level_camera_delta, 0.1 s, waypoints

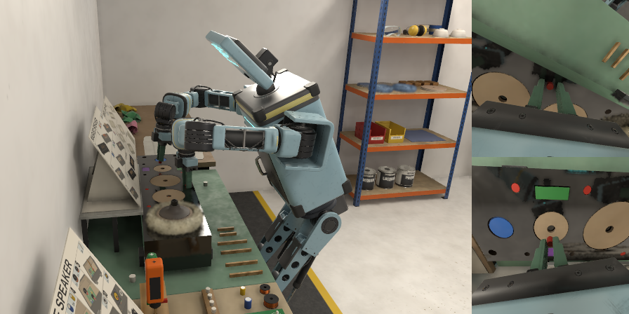R -306 657 1771, -12 99 -7, 47 0 -88, 12. L -171 692 1582, 0 100 1, 47 1 -88, 24. Base. Camera 835, 1 34 94, 100 -3 0

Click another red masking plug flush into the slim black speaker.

R501500500500500500488 L500490500500500501500 B500500500
